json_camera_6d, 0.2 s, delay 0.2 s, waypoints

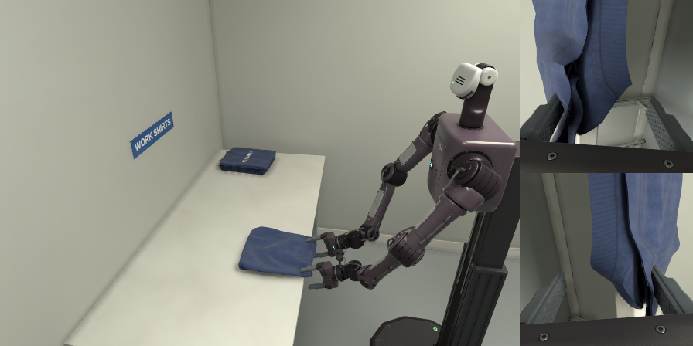R 252 359 1729, -88 26 38, -40 -84 -35, 85. L 204 454 1553, -89 26 37, 40 85 35, 85. Base. Camera 1909, -4 -88 -47
{"right": {"position": [0.252, 0.359, 1.729], "rotation": [-0.230, 0.466, -0.854, -0.405, -0.844, -0.352], "gripper": 0.085}, "left": {"position": [0.204, 0.454, 1.553], "rotation": [0.219, -0.462, 0.860, 0.396, 0.847, 0.354], "gripper": 0.085}, "base": [0.000, 0.000, 0.000]}

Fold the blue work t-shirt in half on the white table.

{"right": {"position": [0.261, 0.360, 1.727], "rotation": [-0.229, 0.467, -0.854, -0.401, -0.845, -0.354], "gripper": 0.085}, "left": {"position": [0.214, 0.456, 1.551], "rotation": [0.221, -0.463, 0.859, 0.403, 0.845, 0.352], "gripper": 0.085}, "base": [0.000, 0.000, 0.000]}
